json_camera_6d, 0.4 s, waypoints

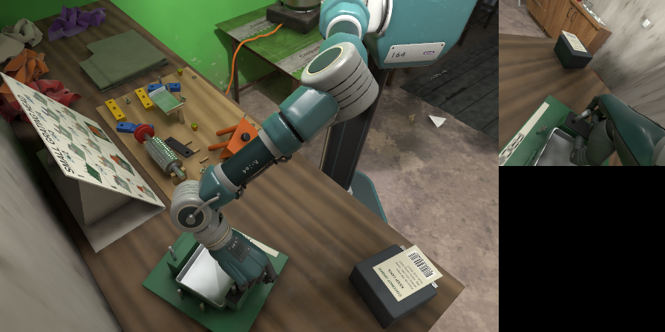R 0 223 726, 1 63 77, 86 39 -33, 22, tips 16 21 106, 17 72 108, 6 43 68, -10 41 59, -22 40 54. Base. Camera 1556, -2 -64 -77
{"arm": {"position": [0.000, 0.223, 0.726], "rotation": [0.511, -0.669, 0.540, 0.860, 0.389, -0.332], "gripper": 0.022, "thumb": [0.016, 0.021, 0.106], "index": [0.017, 0.072, 0.108], "middle": [0.006, 0.043, 0.068], "ring": [-0.010, 0.041, 0.059], "little": [-0.022, 0.040, 0.054]}, "base": [0.000, 0.000, 0.000]}

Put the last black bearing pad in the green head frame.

{"arm": {"position": [0.000, 0.215, 0.718], "rotation": [0.518, -0.671, 0.530, 0.855, 0.393, -0.339], "gripper": 0.022, "thumb": [0.016, 0.021, 0.106], "index": [0.016, 0.073, 0.108], "middle": [0.006, 0.044, 0.074], "ring": [-0.010, 0.040, 0.065], "little": [-0.022, 0.040, 0.058]}, "base": [0.000, 0.000, 0.000]}
